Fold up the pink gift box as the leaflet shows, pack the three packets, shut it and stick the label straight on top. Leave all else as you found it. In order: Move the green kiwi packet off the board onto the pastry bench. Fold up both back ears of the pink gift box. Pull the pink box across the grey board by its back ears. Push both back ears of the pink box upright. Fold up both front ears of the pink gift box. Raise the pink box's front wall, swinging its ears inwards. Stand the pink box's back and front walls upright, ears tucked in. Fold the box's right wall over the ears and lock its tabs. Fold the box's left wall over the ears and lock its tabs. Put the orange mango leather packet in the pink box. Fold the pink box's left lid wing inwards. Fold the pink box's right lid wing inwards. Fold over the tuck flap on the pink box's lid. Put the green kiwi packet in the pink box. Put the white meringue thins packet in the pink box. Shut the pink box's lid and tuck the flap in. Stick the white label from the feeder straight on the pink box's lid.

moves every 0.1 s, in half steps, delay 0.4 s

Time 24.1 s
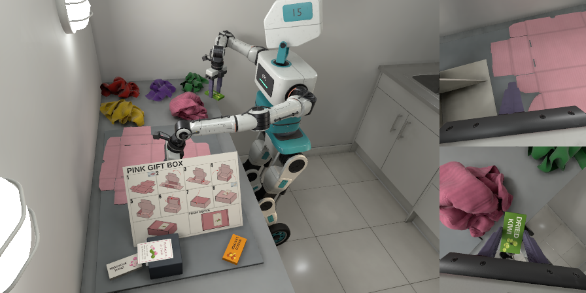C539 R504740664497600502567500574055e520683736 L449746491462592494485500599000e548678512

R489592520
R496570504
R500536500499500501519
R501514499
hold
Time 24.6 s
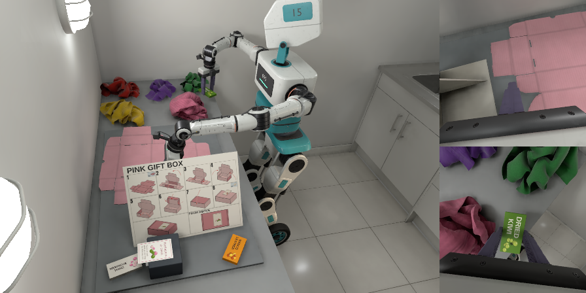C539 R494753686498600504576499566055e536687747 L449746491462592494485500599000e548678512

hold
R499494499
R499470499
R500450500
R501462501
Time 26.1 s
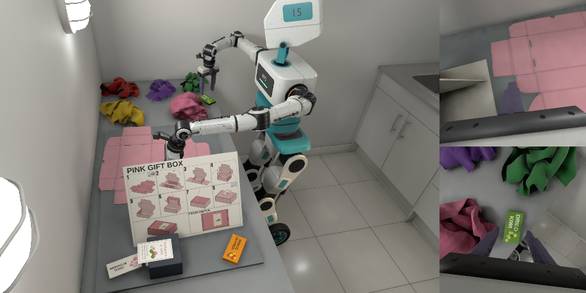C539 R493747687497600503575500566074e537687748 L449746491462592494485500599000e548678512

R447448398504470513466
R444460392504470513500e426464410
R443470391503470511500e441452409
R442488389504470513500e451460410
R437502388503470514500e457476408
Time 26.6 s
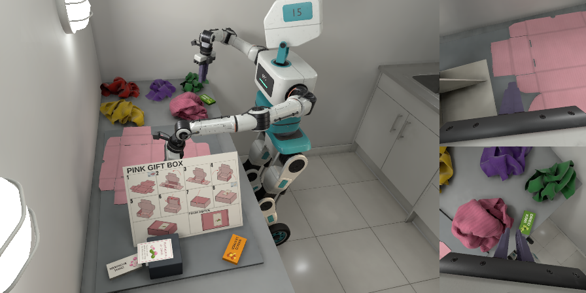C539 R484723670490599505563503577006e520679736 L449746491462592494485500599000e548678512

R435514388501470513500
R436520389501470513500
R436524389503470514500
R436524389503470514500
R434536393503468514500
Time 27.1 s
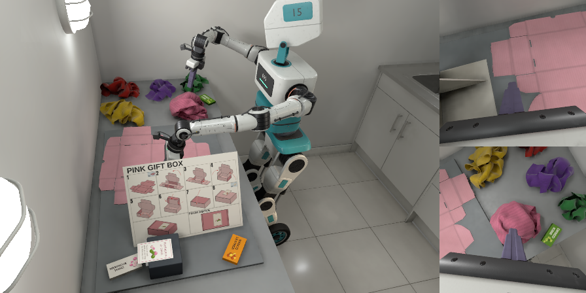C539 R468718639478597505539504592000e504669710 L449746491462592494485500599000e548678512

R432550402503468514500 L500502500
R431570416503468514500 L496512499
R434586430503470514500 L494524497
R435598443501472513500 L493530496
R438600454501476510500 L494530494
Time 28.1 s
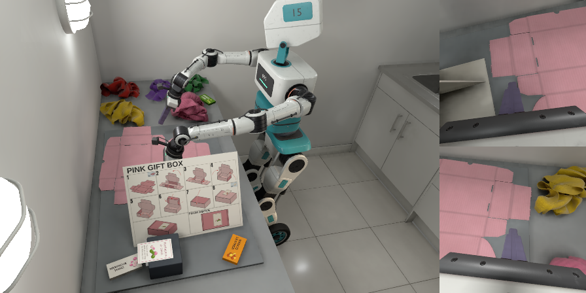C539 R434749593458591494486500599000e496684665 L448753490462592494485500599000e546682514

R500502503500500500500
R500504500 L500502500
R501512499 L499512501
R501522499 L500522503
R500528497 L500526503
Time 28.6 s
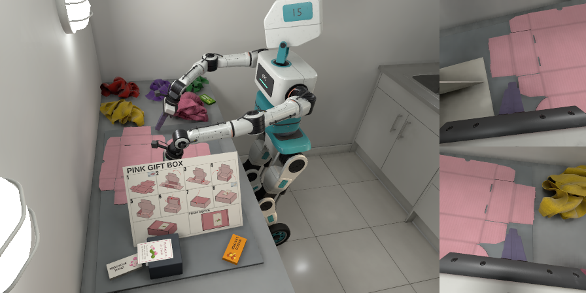C539 R431755592457590493485500599000e497689662 L447755490462592494485500599000e545685515

R499526496e503506494 L500524503
R502518490 L497516511
R503508483 L497506517
R503496483e503504486 L496494516e503482497
R502484484e502492490 L496482510
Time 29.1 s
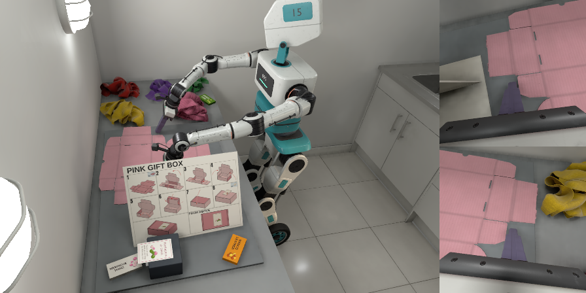C539 R431760592457590493485500599000e497692662 L447760490462592494485500599000e544687516

R502470487 L497468511
R506466486 L498466516
R506476486 L497478514
hold
hold
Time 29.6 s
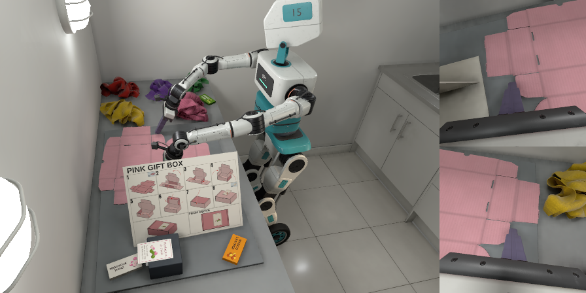C539 R431758590457590494485499599000e497691659 L447758492462592493484501599000e545685515

hold
R502484484 L497486517
R502468476 L494472525
R505464468 L493468535
R507472462 L491474540
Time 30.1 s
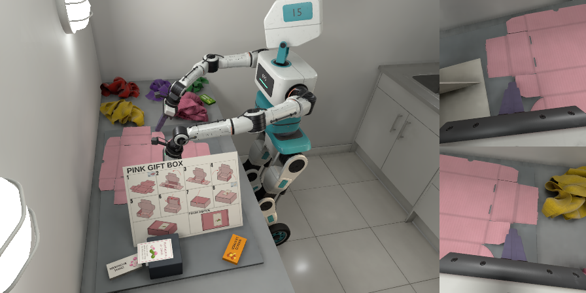C539 R431755589457590494485499599000e498689658 L447754493462592493484501599000e545683515

R507480456493498499500 L491482545506500500500
R509488449489498497500 L490492552508502500500
R509498446486498497500 L490500552510502502500
R508504445484498498500 L491502548510500502500
R509512446484500496500 L493508544510500502500
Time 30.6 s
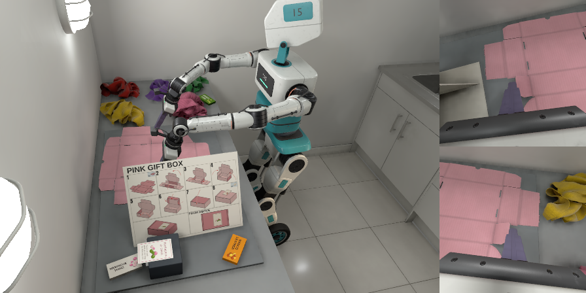C539 R432747583457590494485500599000e499686652 L446746499461592493484501599000e545678515

R509518449484500496500 L491514545510500502500
R509528455483498497500 L491522540510500502500e499504504
R506526463483498497500 L494526537510500502500
R504530473484500496500 L497530528510500502500
R504534476484500496500 L496536521511500500500
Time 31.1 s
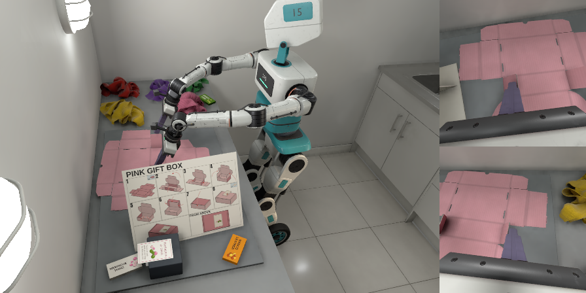C539 R434746570459590482485513598000e502687646 L444747513461592501485492599000e545678516

R502538482484500496500 L498538513511500500500
R500534489486500497500e494520520 L498534510510500502500
R500524497 L499520504
R500506500 L499508501
R497474500504502507500 L497480503500500500500
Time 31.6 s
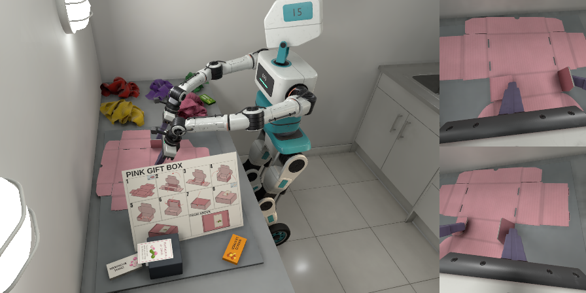C539 R436755561463587469485527595000e503693644 L442755521460591510484483597000e544682517

R494440500508504517540 L494446503500500503540
R494418500511504523540 L496420499499500504540
R496418504513504521540 L500420494497500503540e507454499
R494436523520504517540 L502436476487500501540
R493458541528502512522 L503456460476500498540
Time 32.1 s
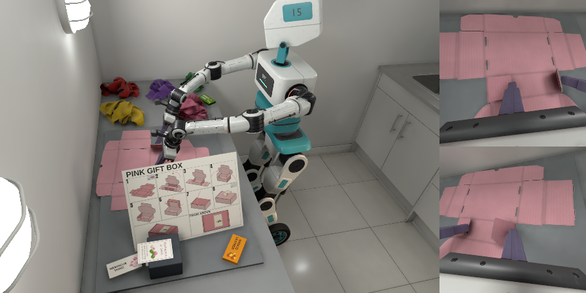C539 R435754561459585467485530594000e502694647 L441754522459590513484479597000e544684516

R493496541528500509500 L505492459475500497529
R494532531521500504500e506500489 L505528468479500498500
R494560517513500502500 L503560480484500498500
R499568504507500501500 L500572492
R501562501 L500562500
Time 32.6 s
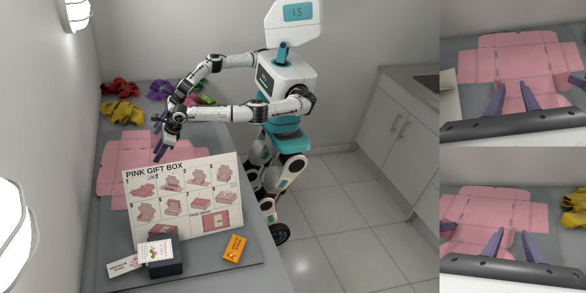C539 R434737566445582483484509598050e502683646 L442738516457590502485491598049e546673516

R500544500 L500544500e494514503
R500522500 L500522500e497504503
R501508499
hold
R500500500500500500460 L500498500500500500460
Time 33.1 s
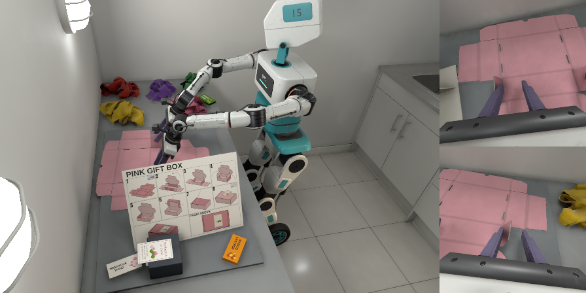C539 R433753570444582491484500599050e503689643 L442753512458591494485500599050e545678516

R500500500500500500460 L500498500500500500460
R500500500500500500460 L500500500500500500460
hold
R500500500500500500461 L500500500500500500460
hold
hold
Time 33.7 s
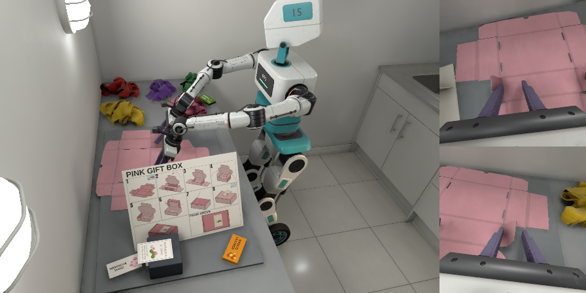C539 R433754570444582491484500599050e503690643 L442755512458591494485500599050e544679516

hold
hold
hold
hold
hold
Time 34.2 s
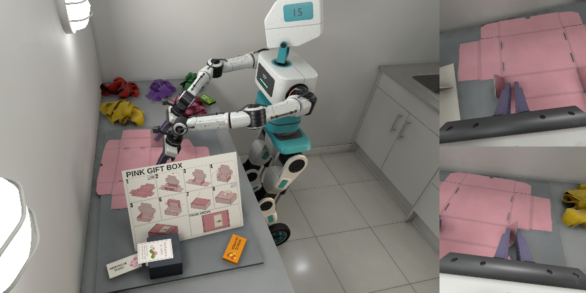C539 R434751567443581487483503599015e503689644 L443754512458591494485500599007e544679516

hold
hold
L493504501
hold
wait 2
R497516511 L494470503
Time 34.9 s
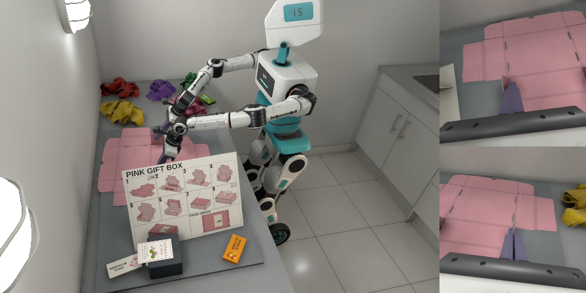C539 R434751567442581488484503599002e503689644 L443754512458590494485500599000e544679516

R499506504508502500500 L493438504
R500502503 L493422501
L499430493500500500540
R499502504 L502456482500498500540
R499502504500500500500 L504484473500498500540
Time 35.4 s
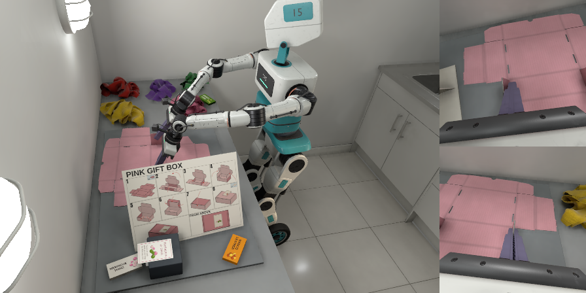C539 R434751567442581489484502599002e503689643 L442750513458590494485500599000e544678517

L503500480500500500540
R499502501 L500500492500500500523
hold
L500506500
L500526500
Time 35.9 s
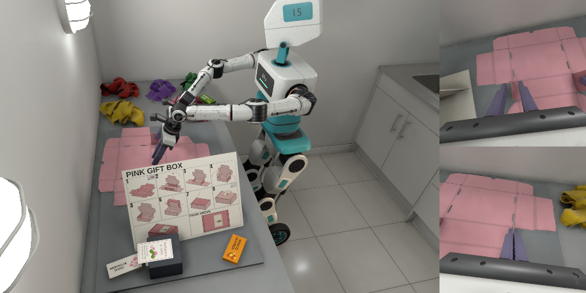C539 R434751568442581490484501599002e504689642 L442737509458591493484500599043e545673517

L500546500e496516499
L499556504e496516501
L499554507
L499544507
L499532504
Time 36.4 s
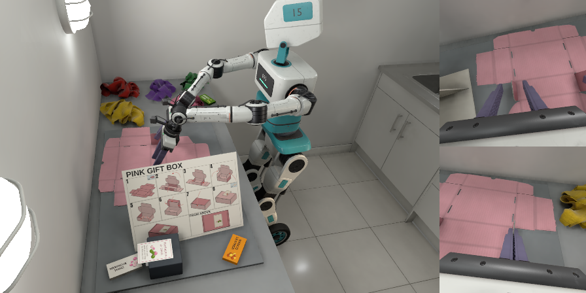C539 R434751568442581490484501599002e504689642 L442741508458591493484500599055e545674517

hold
L499504501
hold
L500502500500500500460
L500500500500500500460
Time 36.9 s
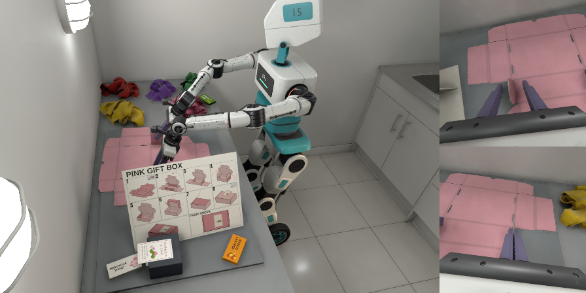C539 R434751568442581490484501599002e504689642 L442753510458591493484500599055e544679517

L500500500500500500460
L500500500500500500460
L500500500500500500468
hold
hold
hold
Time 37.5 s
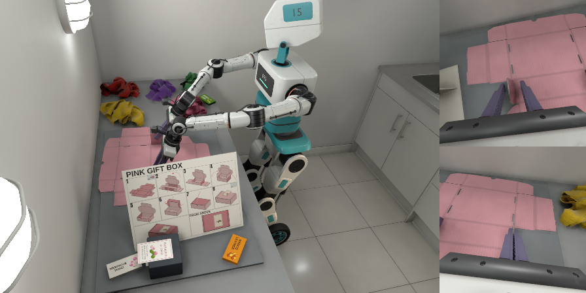C539 R434751568442581490484501599002e504689642 L442753510458590493484500599032e544679517

hold
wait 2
R503486503 L501486499
R507468504 L507466501499502499500
R517446506 L517444503
R528436509 L530436507
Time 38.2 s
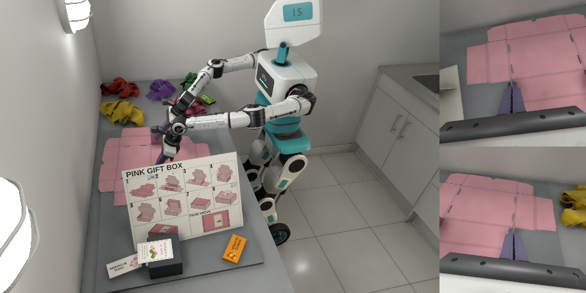C539 R434751568442581490484501599002e504689642 L442753510458590493484500599002e544679517

R541448516501494501500 L551448515500496500500e547444465
R549468524503488500500e480468556 L575468525500490500500
R555484527501486499500e481474561 L586482530500486497500
R559490529501486499500 L590488532500486497500
R559494526501484499500 L590494532500486497500e558486462
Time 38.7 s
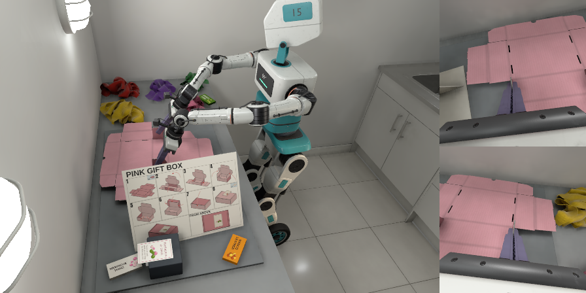C539 R437741569442581490485501599002e502683646 L445742511458590493484500599002e548672513

R558494525501484499500 L590494532501486499500e555492465
R558496525501486499500 L587494532501486499500
R556496526501486499500 L589494533499486499500
R555496527501482499500 L589496536500484497500
R552498527501480499500 L587500540500482497500e531484492
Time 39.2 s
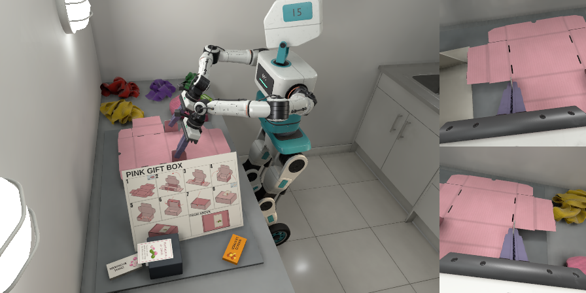C539 R451735575443581484474501597002e497677661 L465737518459590488474500596002e564661503

R548502526501480499500e500492542 L587502543500480497500e521480499
R545504526503478497500 L590504546501478496500e514480503
R545506526503476497500 L589504547501478496500e508482506
R545506523503478497500 L586506547501480496500e501482510
R545504523503478500500 L583506547501480496500e493478515
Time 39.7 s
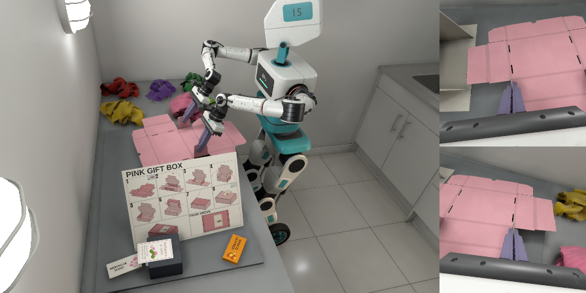C539 R467734582447581475458501591002e496676674 L491736529461590482458500591002e576657498

R544506522503478500500 L582508549501478496500
R541518519503480497500 L576518546501480496500
R537532517503482497500 L568532540503484494500
R530550513504488496500 L552550530503488494500
R521558507503492497500 L535560519503494494500e463514514
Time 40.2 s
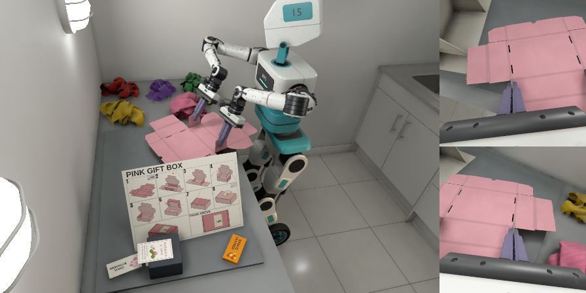C539 R480735589455582466440500580002e496675686 L514737542467591476440500580002e577651500

R510554504503496497500 L518554510503498497500
R503540500 L507540504503500497500
R500522500 L503522500
R500506500501500501528 L501508501501502499528
hold
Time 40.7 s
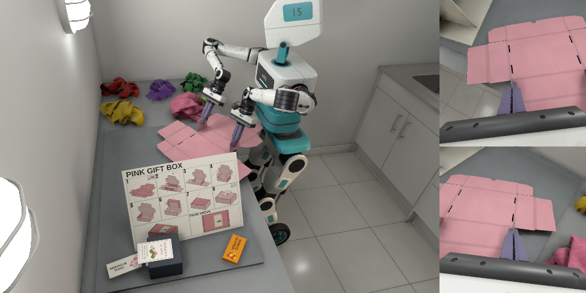C539 R489745593462584462429501571002e496681691 L530747551474593473429500570002e569651505

L500502500
hold
hold
L500498500500500500500
R500496500501500499500 L500496500
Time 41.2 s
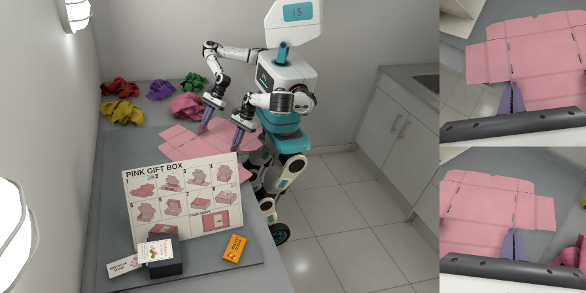C539 R490750593463585462429500570008e496684691 L531752552474593474429500570013e566654505

R500482500503500497500 L501478501501500499500
R500464500506500494500e501468493 L499456501503500497500
R494444503510500490500 L486432500504498496500
R483432503513500487470 L467422498506498494470
R460442502514498486500 L439436498507500493500e511482506
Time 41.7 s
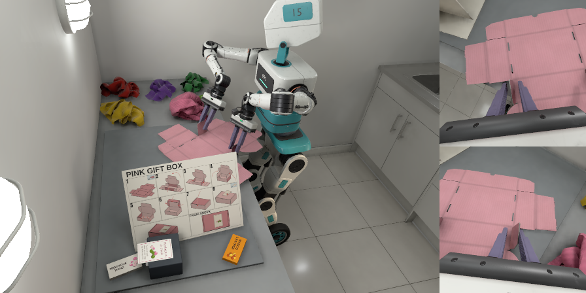C539 R490750593463585463429500570030e496683691 L531752552475593475429500570030e566654505

R436460501516498485500 L419456495506500492500
R422474501514500486500 L424472494506500494500
R421482502513500487500 L445484495
R436486501509500492500 L472492497500500500500
R455490500507500496500
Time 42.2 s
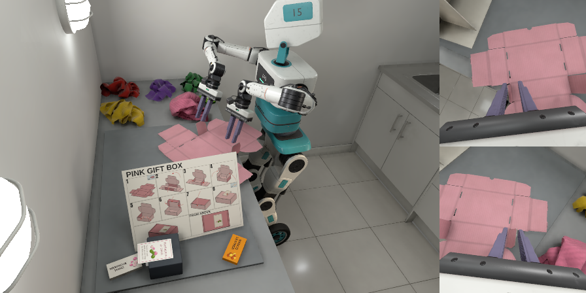C539 R485736594471591471428500570030e496674688 L523736552479595479428500570030e573648504

R476496501504500499500
R492498500
R499500501
hold
hold
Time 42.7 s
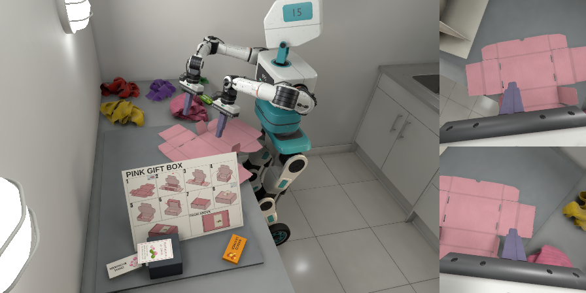C539 R468731594482597481428500569000e496673680 L511731551483597481428501570000e569649507

hold
L503498500
hold
hold
L501500499
hold
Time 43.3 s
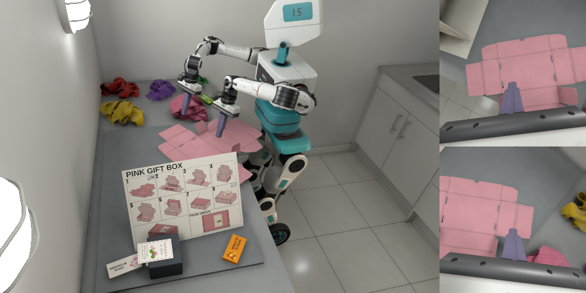C539 R467731594482597481428500569000e496673680 L511731551482597481428501570000e569649506

hold
R515506510503500497500 L517504497503500497500
R534510520506500494500e501494510 L538506496504500496500
R555516530510500490500e501494516 L559508495509500494500
R565524537511502489500e500502517 L575512494510500490500
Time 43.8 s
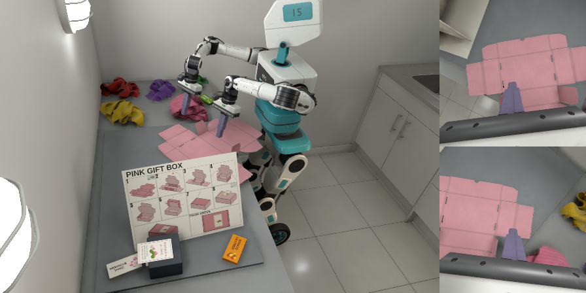C539 R467731594482597481428500569000e496673680 L512731550482597481428501570000e569649506

R553548529510502490500e498512513 L582516492511500489500
R532568516506500494500e496528507 L579520492510500490500
R516564504e496528501 L557540495507500493500
R506546500 L534560500504500493500
R501524499 L516558502
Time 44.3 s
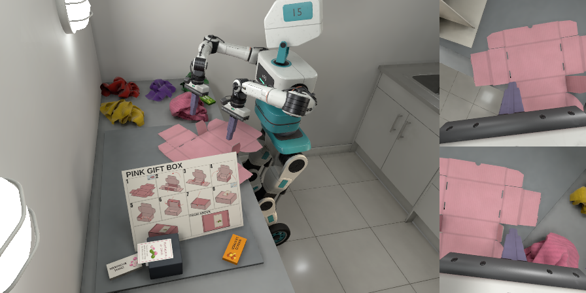C539 R479736601489599489429500570000e496672683 L526733549488598488428500570000e577651500

R503508497 L500544503e483510500
R513498487497500497500 L487524513504500504500e489500503
R523494478494500494500 L476508524510500510500
R533494468493500493500 L470504529510500510500
R539500462493500493500 L467510529508500509500
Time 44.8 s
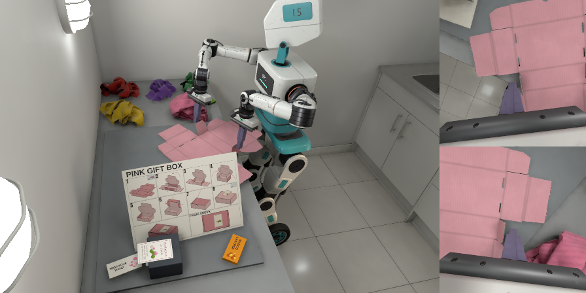C539 R482748602491599490428500570000e495678684 L537746548493599493429500570000e584659494

R537512464493500493500 L470520527507500507500
R536522465492500491500 L476526524507500507500
R530530471492500491500 L480530520507500507500
R524538476492500491500 L484534515507500507500
R517544483492500491500 L489536511507500507500
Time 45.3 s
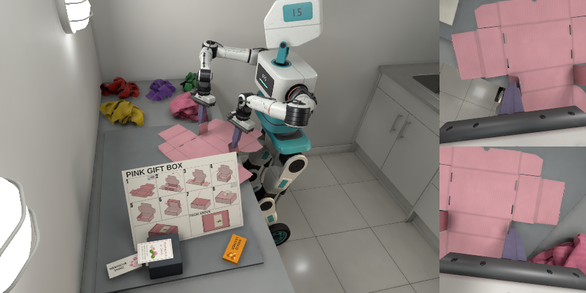C539 R490748595496599485429507570000e495679680 L530749555486599499429490570000e580660495

R510542490492500491500 L493534507507500507500
R503526497494500494500 L497520503
L500508500501500501500
hold
R499498501 L500498500
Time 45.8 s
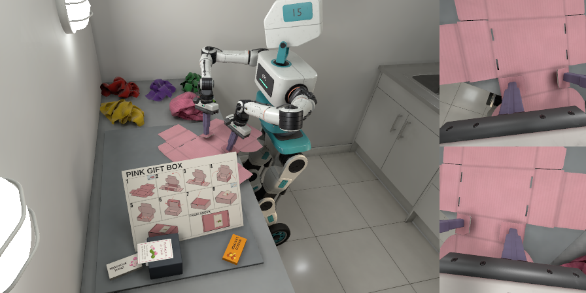C539 R497757588504597477430519569000e495686678 L526758560480598506430481569000e575665495

R496464501504500501500e500472494 L500468497499500499500e508478503
R487422501504500504500e501450493 L499432493497500497500e520460506
R470410501504500507500e503444492 L492416486492500497500
R450424501504500510500 L479420481489500497500
R425440498504500513500 L456436473486498497500
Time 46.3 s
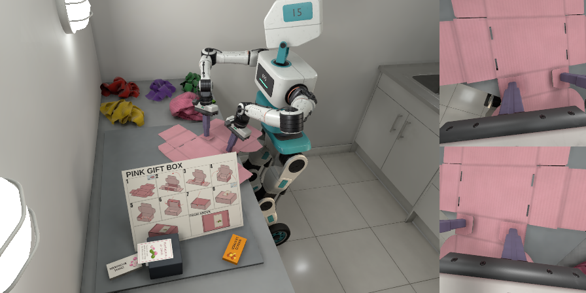C539 R497758588506597476430521568000e495689679 L525759560479597507430480568000e576666494

R412456496503502514500 L441452466482498498500
R425470498501502513500 L445466470483500500500
R445478498501500510500 L461476480489500500500
R472488500 L480486489
R492496500500500503500 L493496496
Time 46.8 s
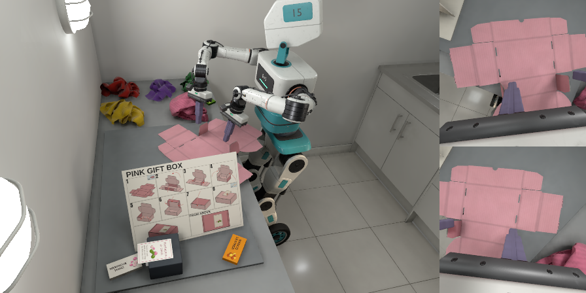C539 R483738588497598480429512569000e495677676 L519739554481598497429488569000e578656498

L499500499499500501500
hold
R500502500 B500500501
B500500509
B500500523
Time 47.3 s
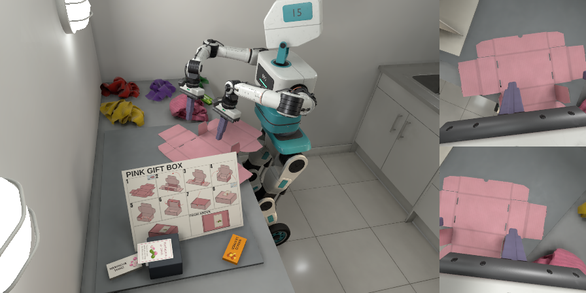C539 R473734588491598480428507570000e496675674 L511734550481598491429493570000e573653502

R503500497 L501500499 B500500539
L503500497500498500500 B500500553
R501500496 B500500562
B500500567
B500500567
